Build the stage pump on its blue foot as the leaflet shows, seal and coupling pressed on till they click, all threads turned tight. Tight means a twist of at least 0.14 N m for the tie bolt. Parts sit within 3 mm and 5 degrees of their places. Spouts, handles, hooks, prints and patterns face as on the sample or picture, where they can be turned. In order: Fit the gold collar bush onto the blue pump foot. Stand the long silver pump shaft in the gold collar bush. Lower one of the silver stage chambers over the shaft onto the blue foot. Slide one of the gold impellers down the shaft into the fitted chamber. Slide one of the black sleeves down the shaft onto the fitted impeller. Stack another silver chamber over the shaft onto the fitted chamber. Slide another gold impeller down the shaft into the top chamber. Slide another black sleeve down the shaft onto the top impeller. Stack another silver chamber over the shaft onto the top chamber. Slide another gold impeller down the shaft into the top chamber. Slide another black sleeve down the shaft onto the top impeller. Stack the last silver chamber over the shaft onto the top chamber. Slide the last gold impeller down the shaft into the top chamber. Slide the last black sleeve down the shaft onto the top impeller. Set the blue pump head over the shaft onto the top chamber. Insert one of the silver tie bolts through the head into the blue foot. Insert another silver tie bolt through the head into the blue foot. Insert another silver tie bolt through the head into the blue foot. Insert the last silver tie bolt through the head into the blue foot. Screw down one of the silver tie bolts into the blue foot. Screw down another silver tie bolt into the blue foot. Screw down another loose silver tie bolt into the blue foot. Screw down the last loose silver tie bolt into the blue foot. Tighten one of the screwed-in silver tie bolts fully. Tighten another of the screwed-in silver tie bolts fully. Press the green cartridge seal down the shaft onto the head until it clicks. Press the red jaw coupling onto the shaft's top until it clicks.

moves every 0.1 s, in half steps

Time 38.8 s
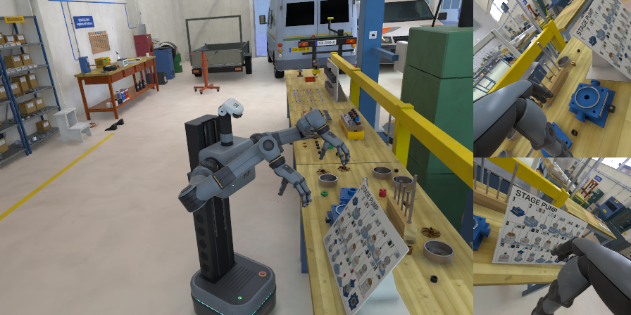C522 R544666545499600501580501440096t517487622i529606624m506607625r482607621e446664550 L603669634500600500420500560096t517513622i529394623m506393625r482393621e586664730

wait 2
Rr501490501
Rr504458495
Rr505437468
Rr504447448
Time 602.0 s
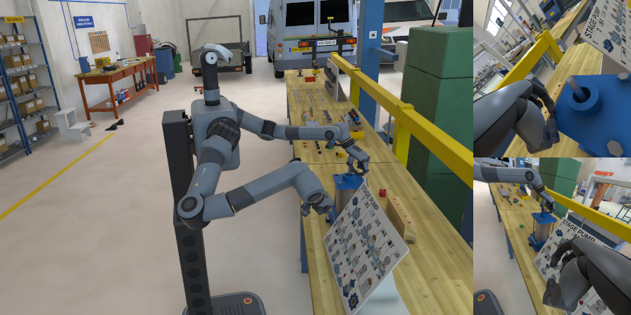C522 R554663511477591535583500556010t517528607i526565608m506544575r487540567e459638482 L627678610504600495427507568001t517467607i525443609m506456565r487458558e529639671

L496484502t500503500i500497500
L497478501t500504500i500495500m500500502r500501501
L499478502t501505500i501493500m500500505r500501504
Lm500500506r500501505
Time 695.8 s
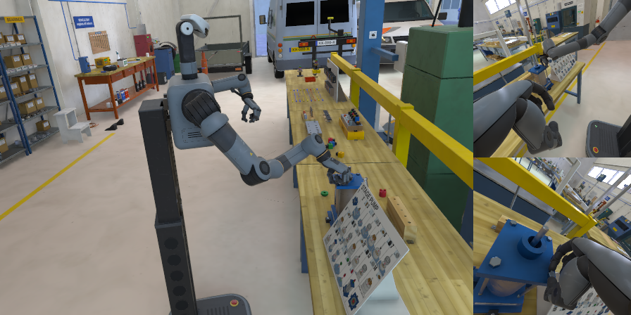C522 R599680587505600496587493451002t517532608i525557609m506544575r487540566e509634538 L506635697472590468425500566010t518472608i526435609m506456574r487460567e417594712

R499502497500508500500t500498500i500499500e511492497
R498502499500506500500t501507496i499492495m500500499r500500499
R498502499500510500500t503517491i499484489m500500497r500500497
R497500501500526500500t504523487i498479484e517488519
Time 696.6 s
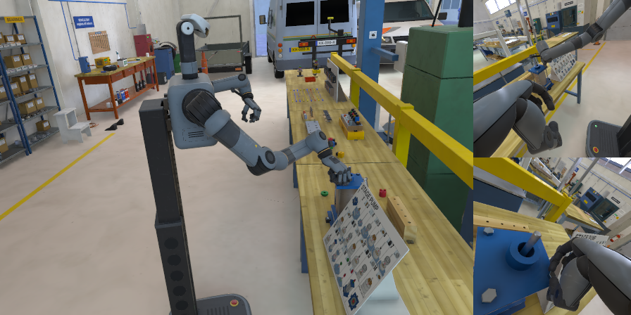C522 R599679587503600494558493418000t513534607i525556610m506544569r487540561e514629549 L506635697472590468425500566010t518472608i526435609m506456574r487460567e417594711

R496502500500554500500m500500497r500500497
R494502499500552500500
R492502498500548500500t510523486i498477482m500500497r500501498
R492502498499532502500e516470532
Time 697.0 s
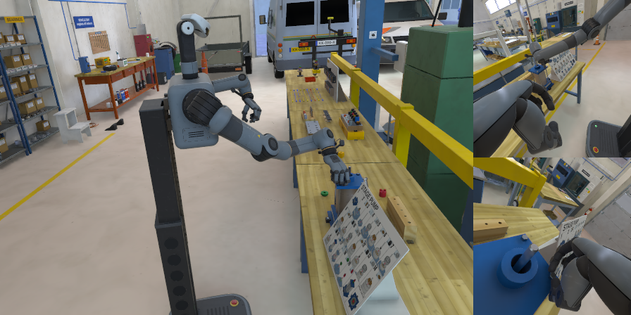C522 R599679587501600493525493404000t510534607i525556610m506544566r487541558e518620562 L506635697472590468424500566010t518472608i526435609m506456574r487460567e417594711

hold
Rt512523485m500501498r500501499
hold
Rt510518490i499482487
R492500498t504507497i500493496m500499501
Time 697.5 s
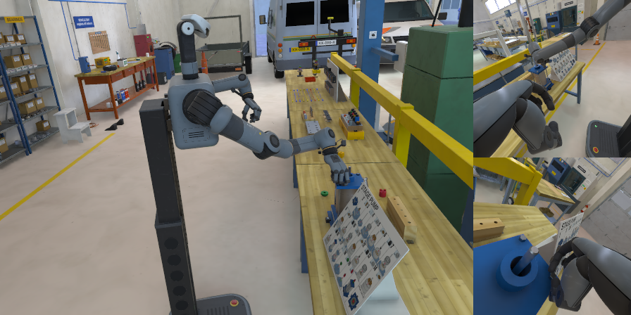C522 R599679587501600493523493403000t510534607i525556610m506545564r487542557e520619563 L506635697472590468425500566010t518472608i526435609m506456574r487460567e417594712

R492496498t500499500i500501500r500499501
R491492499t500498500e503502488
R490486501t500497500i500502500e505502484
R495478501t499497500i500503500
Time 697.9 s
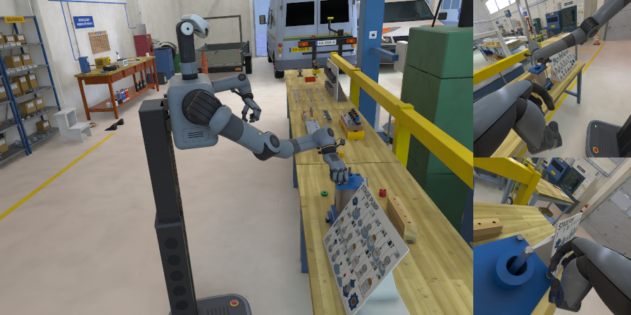C522 R597677587501600493523493403002t510532607i525558610m506544565r487541558e520619562 L506635697472590468425500566010t518472608i526435609m506456574r487460567e417594712

R500476500t501494500i501507499m500500502r500500501
R503486499t504495500i501508499m500500506r500499505
R502496501t506496500m500500506r500499506
Ri500502500m500500506r500499506
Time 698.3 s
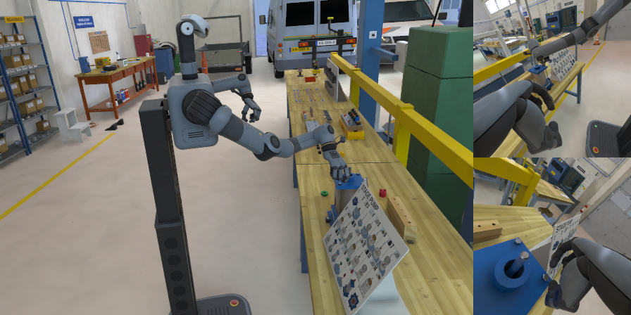C522 R598675587500600493523493403011t515527607i526565609m506543570r487540563e520619560 L506635697472590468425500566010t518472608i526435609m506456574r487460567e417594712

Rt503500500m500500505r500500504
hold
Rr500500502
R502500501r500500501
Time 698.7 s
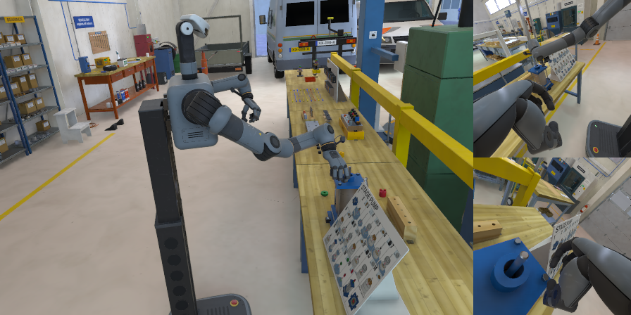C522 R597675587500600493523493403010t516527607i526565609m506543574r487540566e520619561 L506635697472590468425500566010t518472608i526435609m506456574r487460567e417594712

hold
R501500503
hold
hold
hold
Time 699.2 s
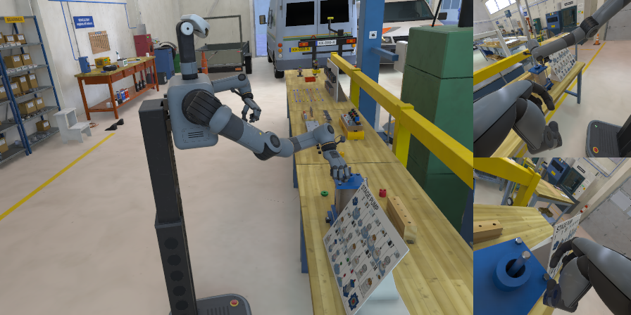C522 R598675588500600493523493403010t516527607i526565609m506543574r487540567e521619561 L506635697472590468425500566010t518472608i526435609m506456574r487460567e417594712

R502502497501472498500
R502502497501442498500
R500504493500430500500
R499502495500432500500
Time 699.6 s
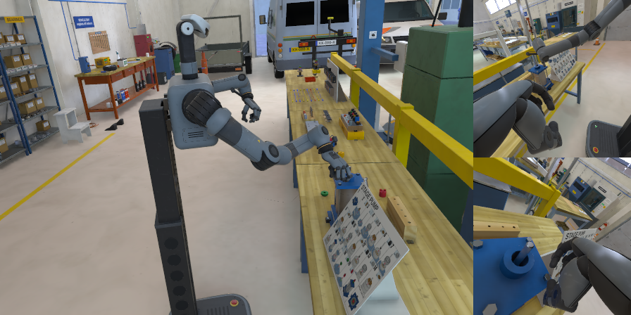C522 R598675587503600494554493416010t516527607i526565609m506543574r487540567e518626549 L506635697472590468425500566010t518472608i526435609m506456574r487460567e417594712

R499506495500440500500e488518421
R501508498500452500500
R502510501500472500500
R501512503
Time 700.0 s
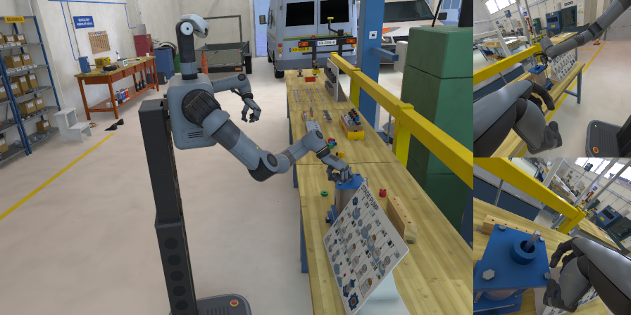C522 R598677587505600495580493440010t516527607i526565609m506543574r487540567e515628536 L506635697472590468425500566010t518472608i526435609m506456574r487460567e417594712

R500512500
R500512500t501502501i500497500
R501510498t501505501i500495500
R502508497t501504500i500495500
